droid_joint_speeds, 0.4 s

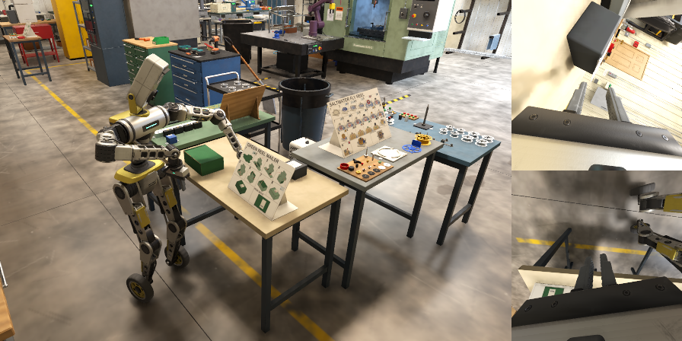R joints 106 42 -113 113 98 -66 -23, 410 -132 193, 4 14 -99, -100 0 -4, 14. L joints 66 58 -114 71 -38 -47 69, 599 495 97, 93 32 -17, 9 25 97, 36. Torso joints 464. Base. Camera 1494 -1247 1120, -44 76 -48, 86 51 0

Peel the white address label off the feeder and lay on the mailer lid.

[0.00, 0.00, 0.00, 0.00, 0.00, 0.00, 0.00, 0.87, 0.00, -0.03, -0.02, -0.06, -0.03, 0.01, 0.05, 0.67, -0.001, 0.000, 0.000, 0.000]
